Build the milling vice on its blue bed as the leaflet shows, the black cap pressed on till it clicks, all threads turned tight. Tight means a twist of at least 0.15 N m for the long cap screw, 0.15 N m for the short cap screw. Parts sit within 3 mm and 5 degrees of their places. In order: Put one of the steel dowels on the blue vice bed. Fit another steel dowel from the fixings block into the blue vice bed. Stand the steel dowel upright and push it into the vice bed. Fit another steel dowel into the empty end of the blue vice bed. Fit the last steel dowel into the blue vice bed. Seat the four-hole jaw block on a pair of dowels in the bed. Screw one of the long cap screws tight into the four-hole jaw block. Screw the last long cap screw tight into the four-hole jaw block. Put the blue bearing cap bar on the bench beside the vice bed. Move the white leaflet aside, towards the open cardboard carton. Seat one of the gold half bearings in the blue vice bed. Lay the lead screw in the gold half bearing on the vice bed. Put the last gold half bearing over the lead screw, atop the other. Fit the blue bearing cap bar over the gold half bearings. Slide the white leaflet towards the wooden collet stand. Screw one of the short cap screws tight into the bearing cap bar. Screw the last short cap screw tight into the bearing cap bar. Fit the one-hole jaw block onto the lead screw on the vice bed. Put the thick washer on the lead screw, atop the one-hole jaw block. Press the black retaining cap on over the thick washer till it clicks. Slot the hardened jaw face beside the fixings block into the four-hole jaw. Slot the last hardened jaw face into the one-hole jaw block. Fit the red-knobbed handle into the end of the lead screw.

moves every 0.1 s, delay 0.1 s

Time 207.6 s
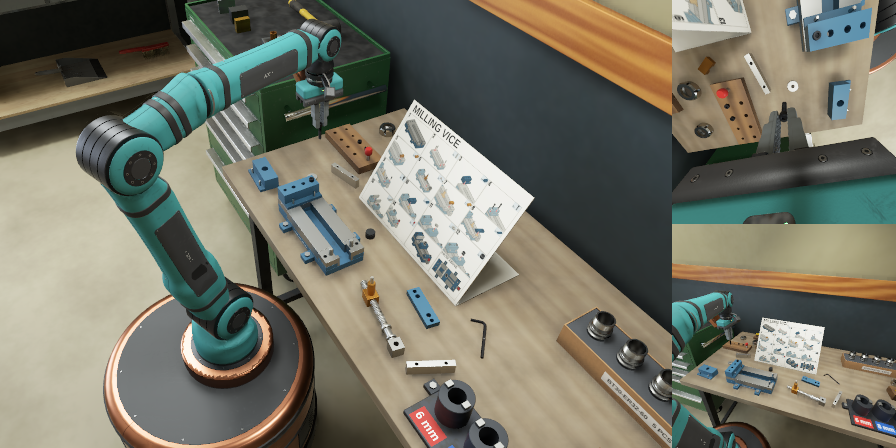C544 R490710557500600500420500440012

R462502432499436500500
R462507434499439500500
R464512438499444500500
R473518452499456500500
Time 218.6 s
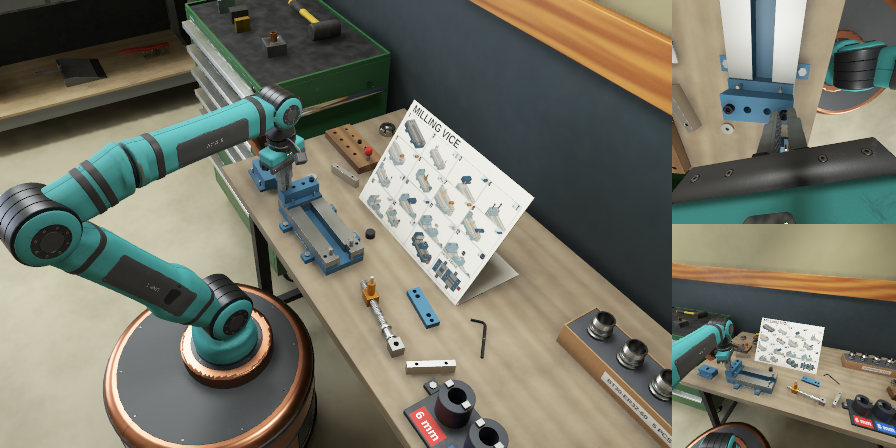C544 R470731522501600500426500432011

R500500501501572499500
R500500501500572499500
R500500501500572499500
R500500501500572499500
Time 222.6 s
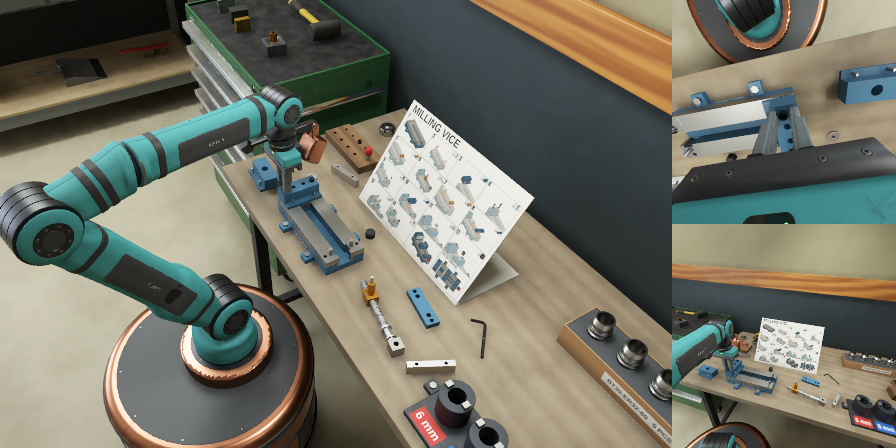C544 R470732522500600499440501580019

R500500500500428500500
R500500500500428500500
R500500500500429500500
R500499500500429500500
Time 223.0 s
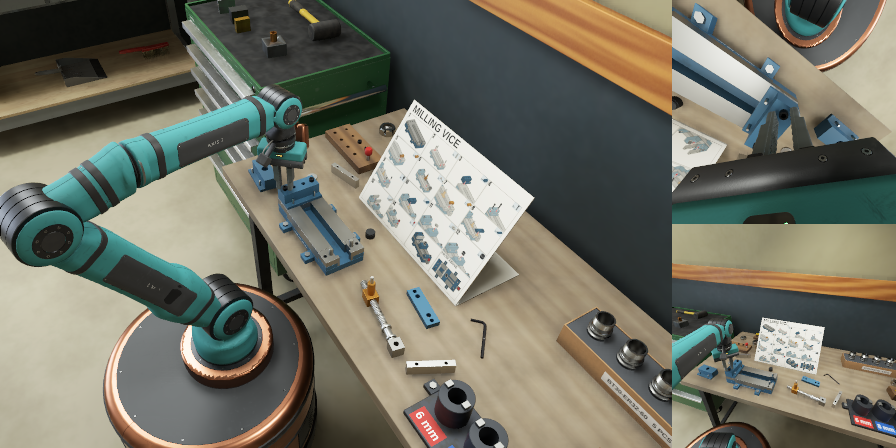C544 R470732522501600499401501510019

R500499500500429500500
R500499500500429500500
R500499500500429500500
R500499500500428500500
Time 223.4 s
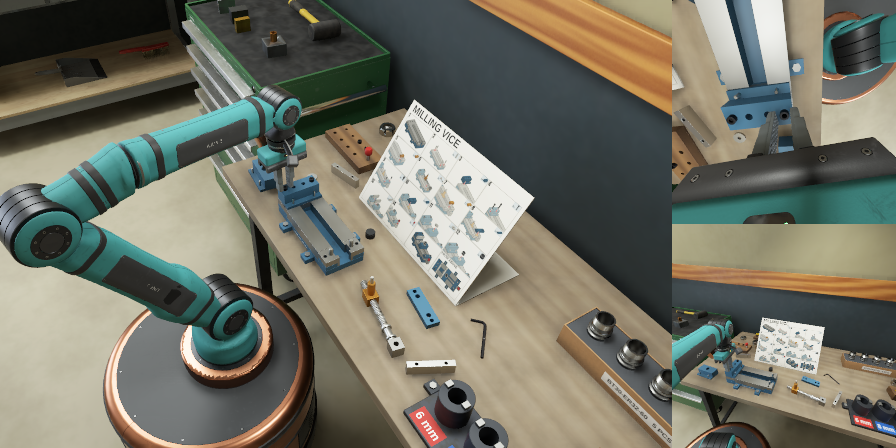C544 R470732522501600500425501434019

R500500500500428500500
R499500501499430500500
R499500501499447500500
hold
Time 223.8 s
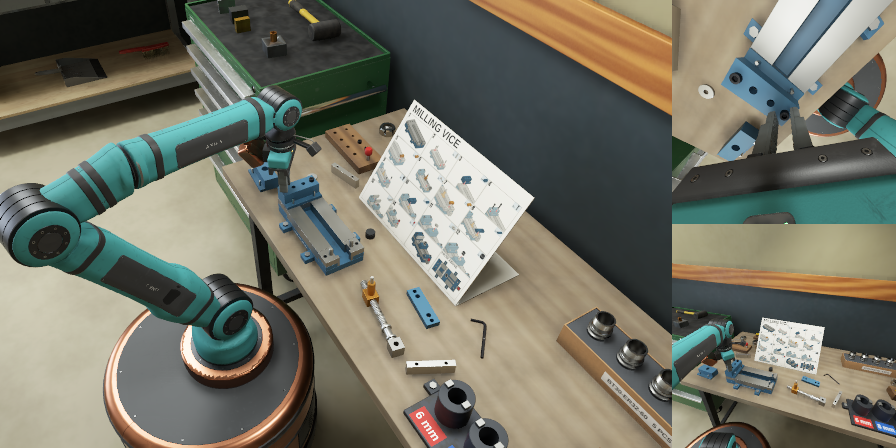C544 R470732522501600501497501400019

R500499500500488500500
hold
hold
hold
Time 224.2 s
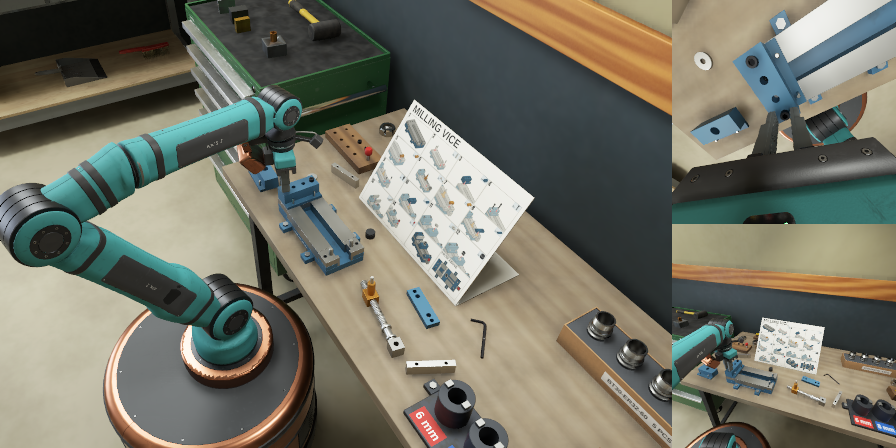C544 R470732522501600501524501403019

R500500500500504500482
R500500500500510500500
R500500501500529500500
R500500501500548500500
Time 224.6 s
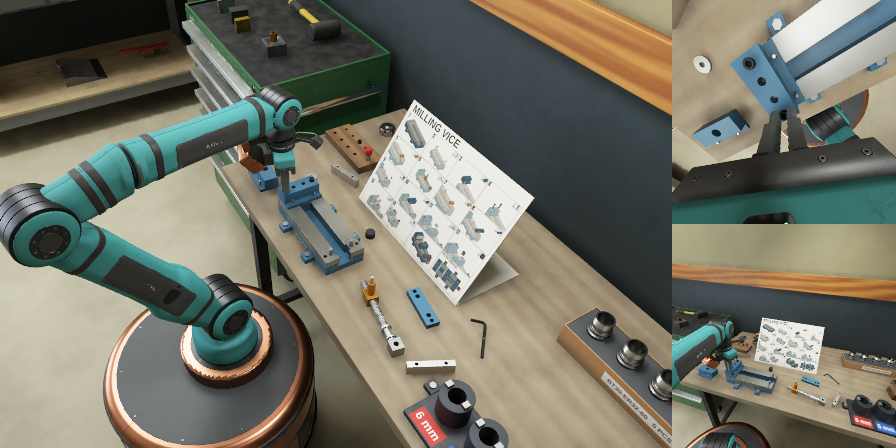C544 R470732522501600501517501401011

R500500501500563500500
R500500501501570500500
R500500501501572500500
R500500501501572500500
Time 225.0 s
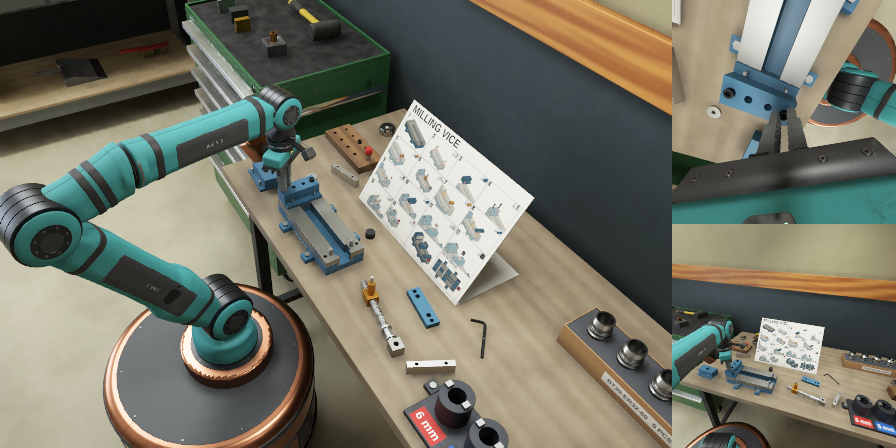C544 R470732522501600500450500413011

R500500501501572500500
R500500501501572500500
R500500501500572500500
R500500501500572500500
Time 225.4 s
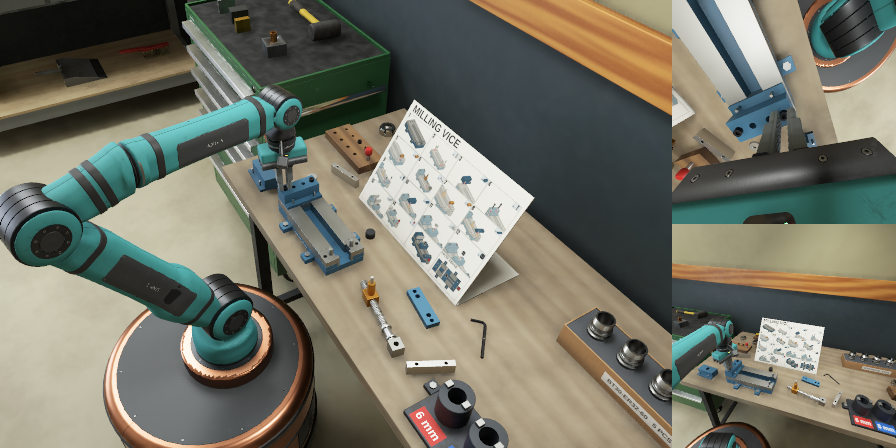C544 R470732522501600500403500478011

R500500501500572499500
R500500501500572499500
R500500501500572499500
R500500501500572499500
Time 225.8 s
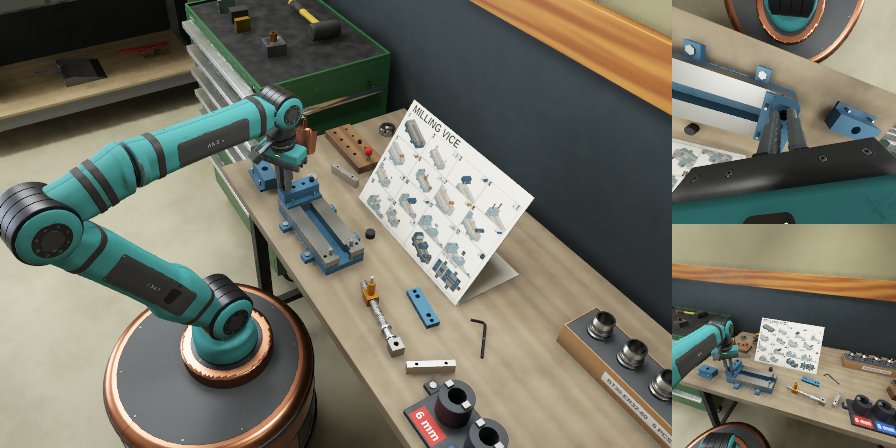C544 R470732522500600499417500556011

R500500501500572499500
R500500501500572500500
R500500501500572500500
R500500501500572500500
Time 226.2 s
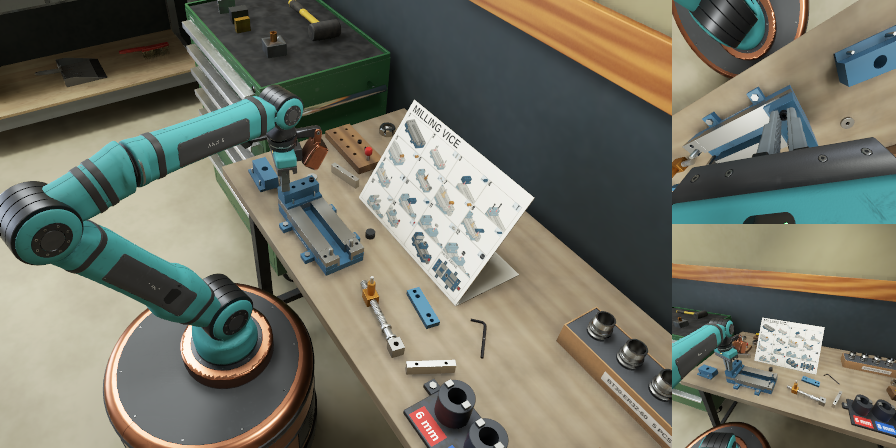C544 R470732522499600499485500599011

R500500501500572500500
R500500501500572500500
R500500501500572500500
R500500501500572500500
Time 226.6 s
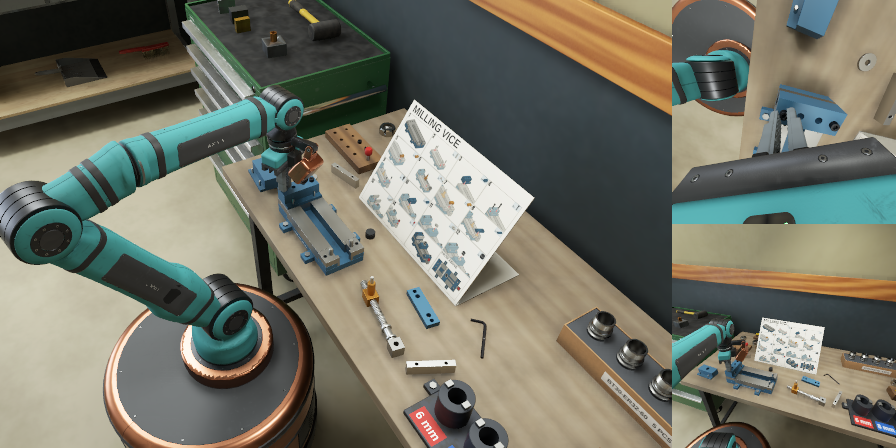C544 R470732522499600500562500578011

R500500501500572500500
R500500501500572500500
R500500501500570500500
R500500501500553500500
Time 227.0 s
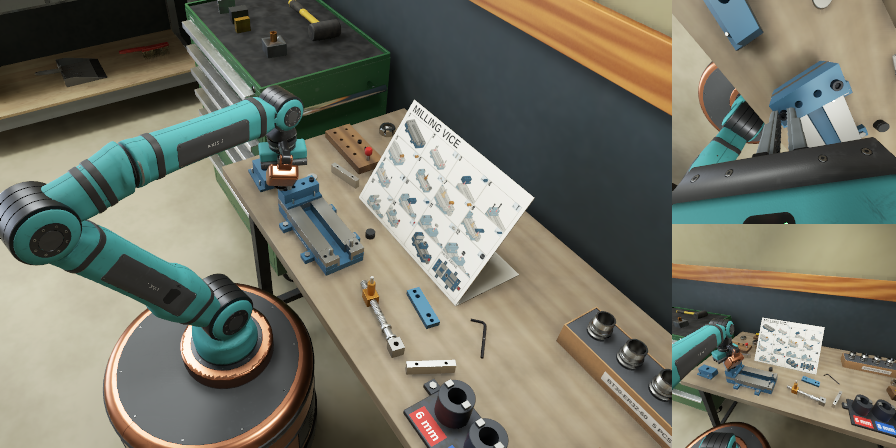C544 R470732522500600501600500508011

R500500501500531500500
hold
hold
hold
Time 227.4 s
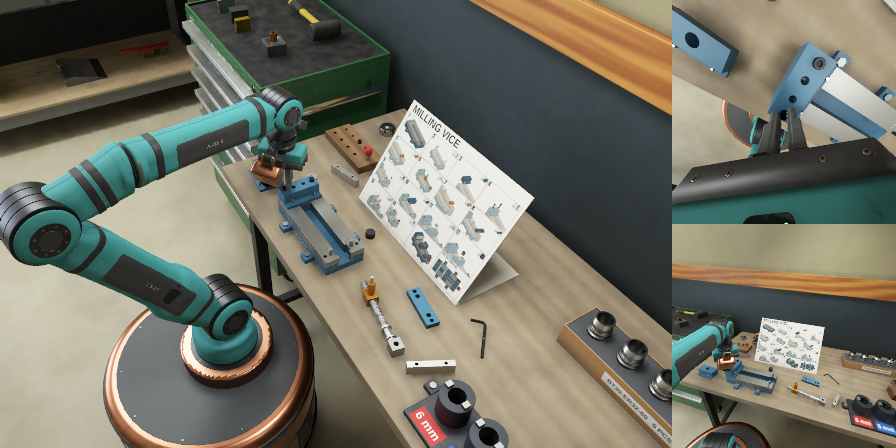C544 R470732522500600501596500471011

hold
R500500501500497500510
R499499501500490500508
R499499501500471500500
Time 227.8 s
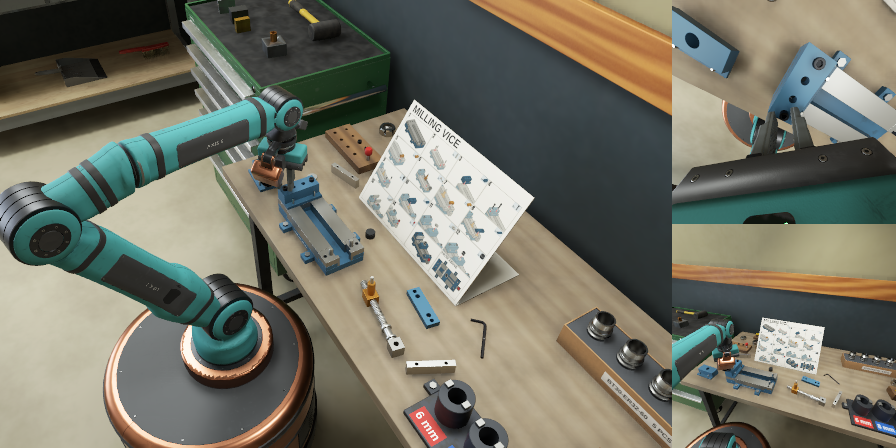C544 R470732522500600501596500472021

R499499500500452500500
R500500500500437500500
R500500500500431500500
R500500500500429500500
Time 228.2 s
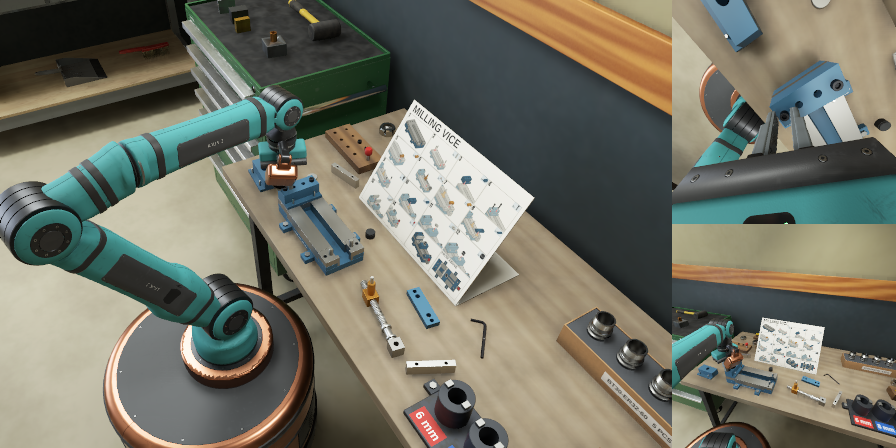C544 R470732522499600500597500526019

R500499500500429500500
R500499500500429500500
R500499500500428500500
R500500500500428500500
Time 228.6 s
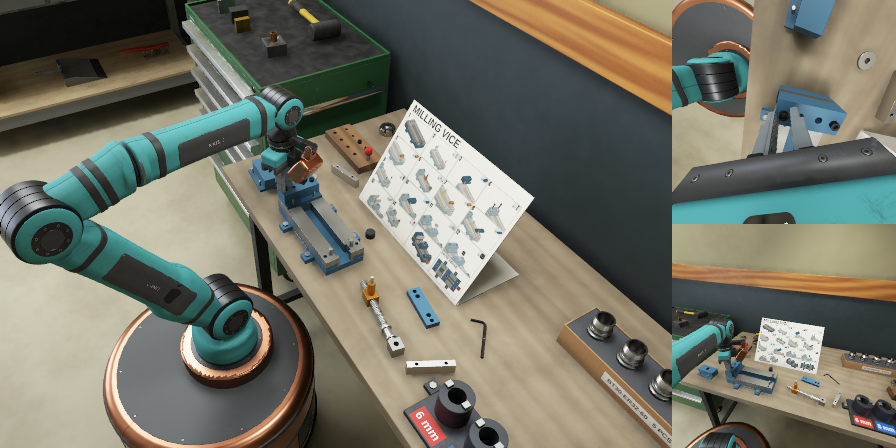C544 R470732522499600500547501588019

R500500500500428500500
R500499500500429500500
R500499500500429500500
R500499500500429500500
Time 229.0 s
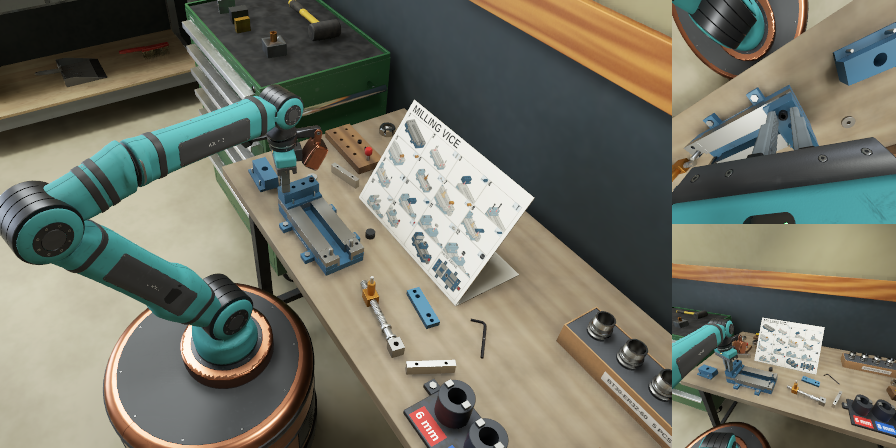C544 R470732522500600499467501594019

R500500500501429500500
R500500500501429500500
R500499500500429500500
R500499500500428500500
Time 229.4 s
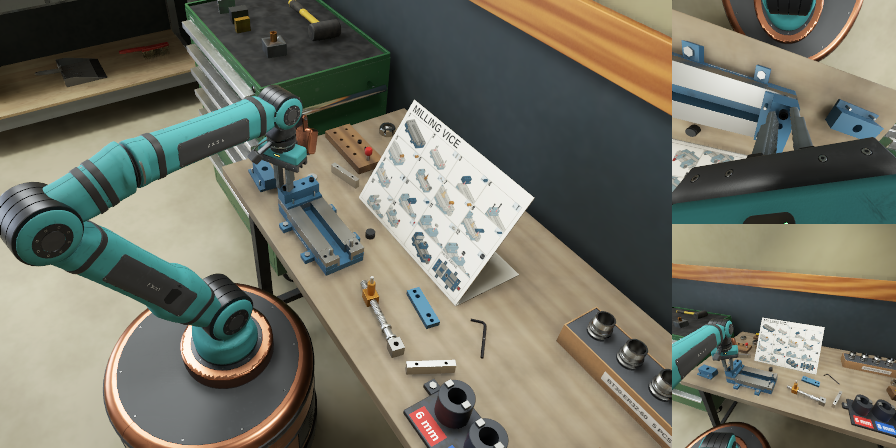C544 R470732522501600500409501540019

R500499500500428500500
R500500500500428500500
R500500500500429500500
R500500500500429500500
